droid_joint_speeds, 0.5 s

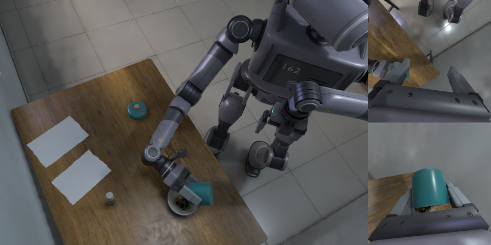R joints 40 21 -5 54 -80 81 -129, 592 -205 110, 30 94 -16, 72 -11 69, 78. L joints 118 -3 -91 71 117 -97 76, 400 -54 318, 0 0 -100, 0 100 0, 94. Torso joints 314. Camera 920 -289 1146, -48 -4 -88, -30 95 12

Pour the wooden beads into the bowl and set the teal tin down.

[0.08, -0.06, 0.13, -0.34, 0.25, 0.16, -0.05, 0.27, 0.00, 0.00, 0.00, 0.00, 0.00, 0.00, 0.00, 0.00, 0.000]
